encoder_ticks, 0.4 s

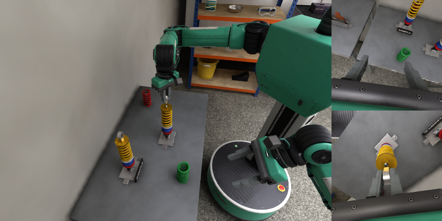R joints 77 53 -67 109 -94 104 -46, 552 -276 1048, 1 -1 -100, 98 19 0, 14. L joints 38 28 -23 128 -132 96 15, 566 135 1076, 57 -43 -70, -61 -79 0, 76. Torso joints 659. Base. Camera 872 259 1584, -37 -61 -70, -85 53 -2
2927,2646,1281,3293,978,3234,1525,14,2482,2369,1782,3503,542,3137,2214,76,659,0,0,2048

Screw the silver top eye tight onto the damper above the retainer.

2909,2642,1275,3296,964,3215,1541,0,2482,2368,1782,3502,542,3137,2213,76,659,0,0,2048
